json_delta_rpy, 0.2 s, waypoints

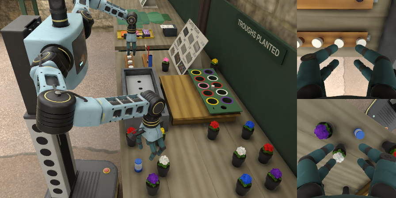R 422 -326 152, 0 0 -100, -62 79 1, 48, tips 19 -33 131, 19 32 131, -19 32 131, -19 -32 131. L 287 535 144, -4 0 -100, 14 -99 0, 34, tips 19 25 131, 19 -25 131, -19 -25 131, -19 25 131. Base. Camera 412 -983 862, 0 81 -59, 100 2 2

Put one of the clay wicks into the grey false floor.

{"right": {"position": {"x": 0.1, "y": -0.7, "z": -0.2}, "grip": 0.44, "thumb": {"thumb_x": 0.0, "thumb_y": -0.2, "thumb_z": 0.0}, "index": {"index_x": 0.0, "index_y": 0.6, "index_z": 0.7}, "middle": {"middle_x": 0.0, "middle_y": 0.6, "middle_z": 0.7}, "ring": {"ring_x": 0.0, "ring_y": -0.5, "ring_z": 0.7}}, "left": {"position": {"x": -13.6, "y": 73.1, "z": -5.2}, "rotation": {"roll": 0.5, "pitch": 0.1, "yaw": -0.1}, "grip": 0.31, "thumb": {"thumb_x": 0.0, "thumb_y": -0.1, "thumb_z": 0.0}, "index": {"index_x": 0.0, "index_y": -0.3, "index_z": 0.0}, "middle": {"middle_x": 0.0, "middle_y": 0.3, "middle_z": -0.2}, "ring": {"ring_x": 0.0, "ring_y": -0.3, "ring_z": -0.2}}, "base": {"forward": -0.6, "left": 0.0, "turn_left": 0.0}}
